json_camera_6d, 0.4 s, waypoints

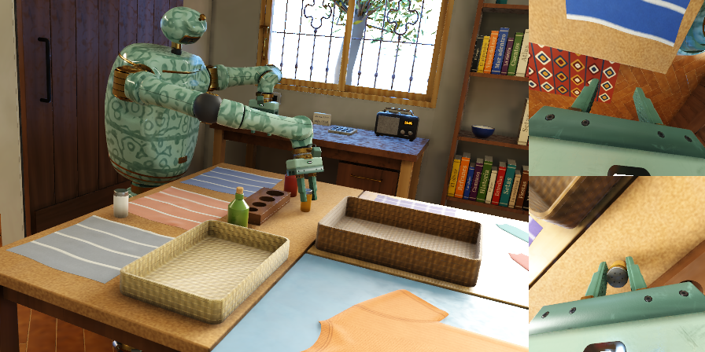R 137 66 1539, 12 99 -1, -80 9 -59, 31. L -12 -178 1976, -9 96 27, -91 -19 37, 60. Base. Camera 505, 8 -96 -26
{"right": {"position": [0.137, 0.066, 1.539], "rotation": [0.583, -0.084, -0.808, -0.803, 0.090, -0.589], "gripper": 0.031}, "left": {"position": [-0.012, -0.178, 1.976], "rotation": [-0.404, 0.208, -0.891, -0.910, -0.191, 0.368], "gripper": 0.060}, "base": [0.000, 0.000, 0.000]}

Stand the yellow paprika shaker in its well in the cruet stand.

{"right": {"position": [0.128, 0.025, 1.519], "rotation": [0.582, -0.085, -0.809, -0.804, 0.094, -0.588], "gripper": 0.023}, "left": {"position": [-0.012, -0.178, 1.976], "rotation": [-0.404, 0.208, -0.891, -0.910, -0.191, 0.368], "gripper": 0.060}, "base": [0.000, 0.000, 0.000]}
